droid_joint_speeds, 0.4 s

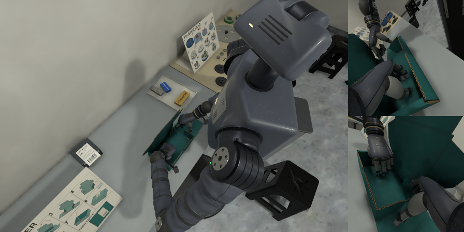R joints -37 33 -27 107 -10 -11 42, 231 -134 42, 8 33 -94, 95 25 17, 71, tips 15 -12 123, 15 104 124, 6 44 74, -10 40 66, -21 39 59. L joints 25 32 -81 91 67 -42 -67, 271 31 18, 7 -4 -100, 37 93 -1, 25, tips 15 -27 125, 21 -67 126, 4 -67 125, -13 -67 121, -28 -70 109. Torso joints 911. Base. Camera 219 409 1077, 7 -52 -85, -97 -23 6

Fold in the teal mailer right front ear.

[0.03, 0.00, -0.02, 0.00, -0.01, -0.03, 0.02, 0.26, 0.000, 0.000, 0.000, 0.001, 0.002, -0.001, 0.000, 0.000, 0.000, 0.000, 0.000, 0.000, 0.000, 0.000, 0.000, 0.00, 0.00, 0.00, 0.00, 0.01, 0.00, -0.01, 0.61, 0.000, 0.000, 0.000, 0.000, 0.000, -0.002, 0.000, 0.000, 0.000, 0.000, 0.000, 0.000, 0.000, 0.000, 0.000, 0.000, 0.000, 0.000, 0.000]
